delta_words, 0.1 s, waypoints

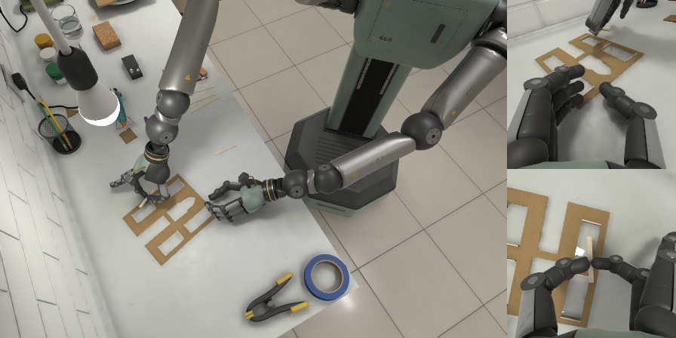R -281 924 385, -32 86 -41, -86 -8 50, 1, tips 0 -11 129, 23 94 136, 0 7 131, -23 95 136. L -95 928 374, -94 32 -10, -3 21 98, 20, tips 0 20 145, 23 -18 147, 0 -18 147, -23 -18 147. Camera 962, 1 89 46, 100 -1 0

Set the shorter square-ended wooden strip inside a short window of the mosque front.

R left 17 down 21 near 21 ccw 4 close 1t500501500i500504496m500499499r500500500 L right 1 down 7 tipaway 1 open 1t500500500i500500500m500500500r500500500
